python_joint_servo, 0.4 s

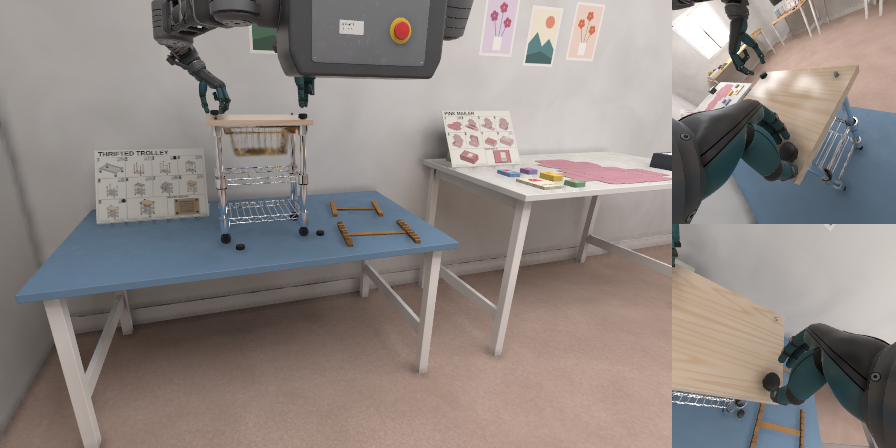R joints 110 12 -110 117 68 -88 125, 429 18 475, 0 0 -100, 95 -31 0, 42, tips 14 19 125, 24 75 125, 6 75 125, -10 40 66. L joints 86 31 -94 37 127 -100 -116, 615 296 443, 0 -2 -100, 54 84 -2, 41, tips 15 -19 125, 23 -75 126, 6 -75 125, -10 -40 66. Torso joints 447. Base. Camera -856 325 529, 89 -30 -34, -31 -95 2
right.servo_j([1.913, 0.217, -1.926, 2.050, 1.192, -1.528, 2.179])
right.gripper.move(0.042)
right.move_thumb(0.014, 0.019, 0.125)
right.move_index(0.024, 0.075, 0.125)
right.move_middle(0.006, 0.075, 0.125)
right.move_ring(-0.010, 0.040, 0.066)
left.servo_j([1.493, 0.534, -1.635, 0.644, 2.210, -1.746, -2.021])
left.gripper.move(0.041)
left.move_thumb(0.015, -0.019, 0.125)
left.move_index(0.023, -0.075, 0.126)
left.move_middle(0.006, -0.075, 0.125)
left.move_ring(-0.010, -0.040, 0.066)
torso.move(0.447)
base.move(0.000, 0.000, 0.000)

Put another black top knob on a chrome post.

right.move_thumb(0.015, 0.018, 0.124)
right.move_middle(0.006, 0.076, 0.125)
left.servo_j([1.507, 0.540, -1.628, 0.654, 2.208, -1.757, -2.008])
left.move_index(0.023, -0.074, 0.126)
